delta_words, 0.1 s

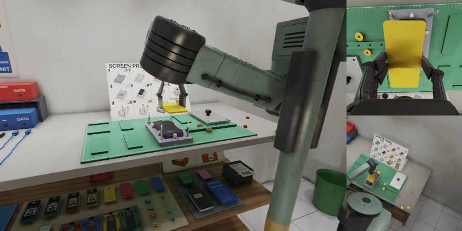R -4 161 709, 1 100 0, -95 1 -33, 74. Base. Camera 284, 0 28 96, 100 -1 0

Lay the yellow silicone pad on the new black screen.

R left 16 down 31 near 17 ccw 2 close 5 B500500500
